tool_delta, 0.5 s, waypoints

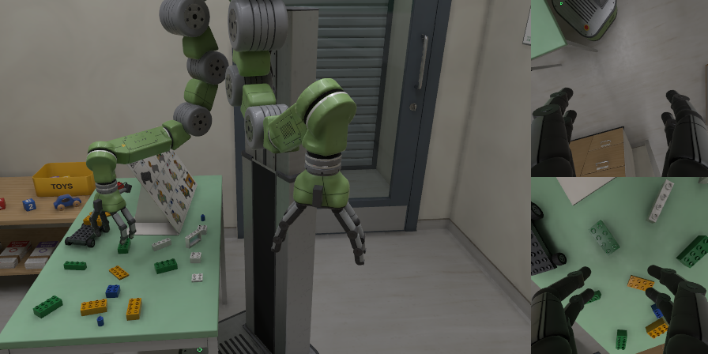R -464 692 1167, 0 100 1, 90 1 -44, 80, tips 18 -48 147, 18 48 147, -18 47 146, -18 -48 147. L 95 426 675, 0 100 0, 96 0 -27, 126, tips 18 74 147, 18 -74 147, -18 -74 147, -18 74 147. Base. Camera 1507, 0 40 92, 100 0 0

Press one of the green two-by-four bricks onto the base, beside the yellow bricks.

R510641521500499420501t500499500i500500500m500500500r500500500 L500500500500500500500 B500500500
